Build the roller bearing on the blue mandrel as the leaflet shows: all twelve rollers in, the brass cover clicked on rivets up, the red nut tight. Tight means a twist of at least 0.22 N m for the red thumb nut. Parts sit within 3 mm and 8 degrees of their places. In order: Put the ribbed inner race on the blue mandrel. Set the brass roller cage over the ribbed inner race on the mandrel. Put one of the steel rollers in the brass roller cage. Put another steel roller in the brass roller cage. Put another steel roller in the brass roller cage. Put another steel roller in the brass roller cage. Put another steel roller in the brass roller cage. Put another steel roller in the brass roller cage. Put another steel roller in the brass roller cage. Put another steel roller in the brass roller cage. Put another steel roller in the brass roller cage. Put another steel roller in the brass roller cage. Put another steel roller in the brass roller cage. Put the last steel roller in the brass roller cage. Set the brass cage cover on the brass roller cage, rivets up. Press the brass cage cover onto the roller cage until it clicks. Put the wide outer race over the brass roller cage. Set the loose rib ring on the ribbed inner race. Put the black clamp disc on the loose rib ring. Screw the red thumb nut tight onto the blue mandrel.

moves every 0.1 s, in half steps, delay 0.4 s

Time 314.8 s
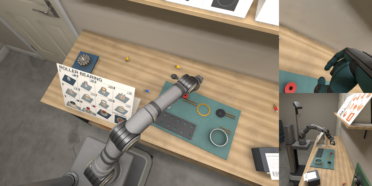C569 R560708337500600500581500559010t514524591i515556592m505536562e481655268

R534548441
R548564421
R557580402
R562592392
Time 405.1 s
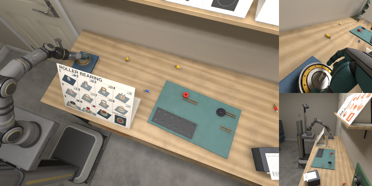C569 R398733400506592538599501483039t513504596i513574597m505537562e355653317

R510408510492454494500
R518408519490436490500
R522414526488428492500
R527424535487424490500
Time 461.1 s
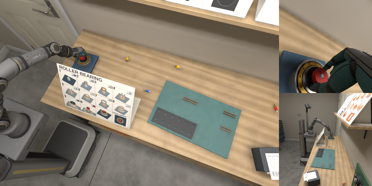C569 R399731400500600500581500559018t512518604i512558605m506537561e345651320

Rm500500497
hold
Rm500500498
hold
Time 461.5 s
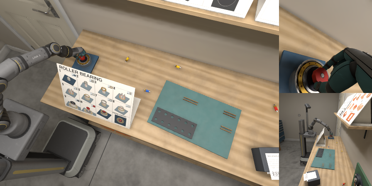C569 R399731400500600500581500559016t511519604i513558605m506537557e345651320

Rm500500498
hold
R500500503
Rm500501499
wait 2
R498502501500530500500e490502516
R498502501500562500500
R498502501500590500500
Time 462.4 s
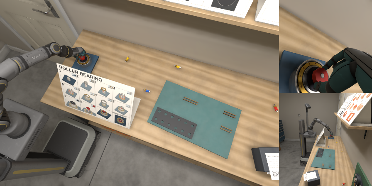C569 R399731400500600500581500559017t511519604i514558605m506538553e345651320

R498500501500598500500t509533486
R500500500499578498500
hold
hold
Rt513533487
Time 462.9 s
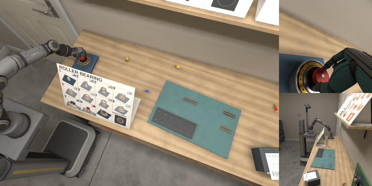C569 R399731400499600500594501534016t507519604i514558605m506538553e342653326

hold
hold
R500500503501528502500
R500500503501552502500t515533486
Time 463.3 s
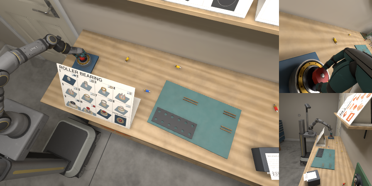C569 R399731400500600500600500508015t507520604i515558605m506538553e341655330

R498500504500552500500
R498500504500538500500
hold
hold
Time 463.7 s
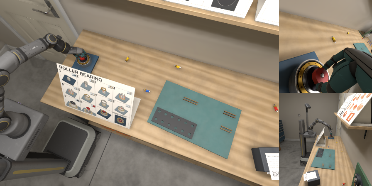C569 R399731400500600500600500499016t507520604i515557605m506538553e341656331

Rt517533486i504469486
hold
R498500504500506500500
R500500506500532500500i506470487
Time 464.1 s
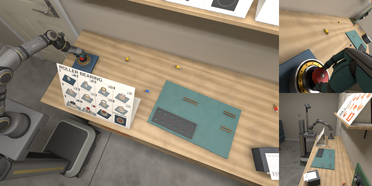C569 R399731400500600500599500484015t507520604i515557605m506538553e341659334

R500500506502558499500
R500500506502558499500
Rt517534485
hold
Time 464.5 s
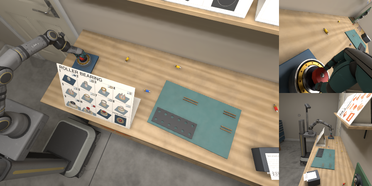C569 R399731400500600500598500481016t508520604i512557605m506538553e341659335

R500500503500510500500
Rt510533486i506470487
hold
hold
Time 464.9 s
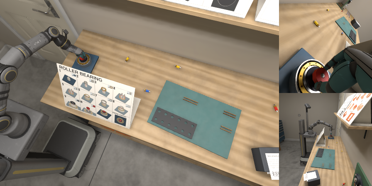C569 R399731400500600500591500459016t514520604i512558605m506538553e341664340

Rt508526491i504476491
R500498503t503509498i501492498
R500496503t500499500i500501500
R498492501t501499500i500501500
R500474500t501498500i500501500
R499450498t501498500i500501500
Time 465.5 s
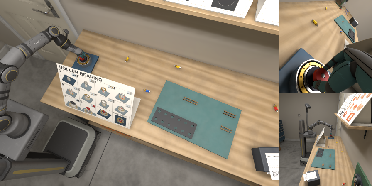C569 R399731400500600500590500457017t513519604i512558605m506538553e341665340

R502422499t500494500i500504500m500500501
R502404499t500490500i501510500m500499504e499486487
R502404499i501509500m500498506
R502418499m500499506
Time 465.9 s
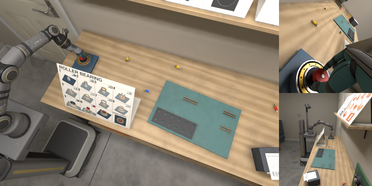C569 R398729401500600500590500457020t513517604i512561605m506538553e341664340

R502444499t499498500m500500505
hold
R500488500m500500502
hold
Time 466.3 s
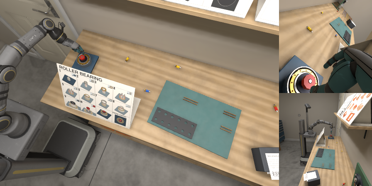C569 R398715400500600500590500457033t513508604i513570605m506536559e341662338

hold
hold
hold
hold
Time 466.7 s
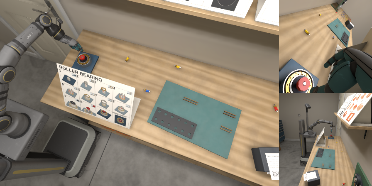C569 R398711400500600500590500456034t513507604i513571605m506536562e341662338

hold
hold
hold
hold
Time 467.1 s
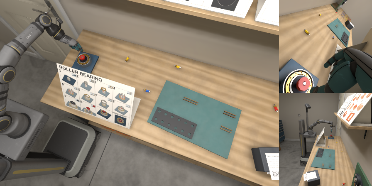C569 R398711400500600500590500456034t513507604i513571605m506536562e341662338

hold
hold
hold
hold
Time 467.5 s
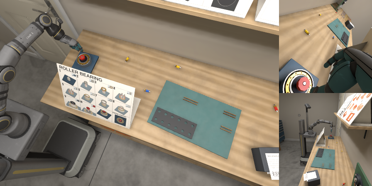C569 R398711400500600500590500456034t513507604i513571605m506536562e341662338

done
